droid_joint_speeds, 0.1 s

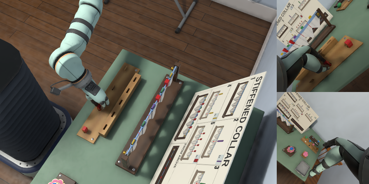R joints 156 93 -115 111 -105 90 -161, 468 -287 383, 0 0 -100, 100 0 0, 81, tips 13 -10 103, 18 89 104, 3 90 105. L joints 72 50 -70 115 66 -97 113, 513 106 30, 1 0 -100, -100 -1 -1, 3, tips 13 -27 105, 13 -49 106, 5 -36 62. Torso joints 204. Camera 819 -183 904, -22 40 -89, 88 48 0

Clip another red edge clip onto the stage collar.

[0.00, 0.00, 0.00, 0.00, 0.00, 0.00, 0.00, 0.00, 0.000, 0.000, 0.000, 0.000, 0.000, 0.000, 0.000, 0.000, 0.000, 0.00, 0.00, 0.00, 0.00, 0.00, 0.00, 0.00, 1.00, 0.015, -0.117, -0.059, 0.022, 0.106, -0.063, 0.000, 0.000, -0.016, 0.000]
